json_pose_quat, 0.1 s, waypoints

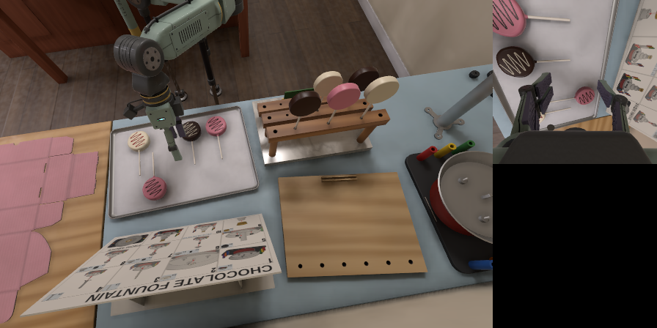R 819 81 121, 29 0 -96, 96 7 29, 79. Base. Camera 1156 245 694, -40 2 -92, 14 99 -4
{"arm": {"position": [0.819, 0.081, 0.121], "rotation": [0.106, 0.676, 0.723, 0.100], "gripper": 0.079}, "base": [0.000, 0.000, 0.000]}

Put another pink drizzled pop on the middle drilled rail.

{"arm": {"position": [0.873, -0.007, 0.079], "rotation": [0.014, 0.686, 0.728, 0.013]}}
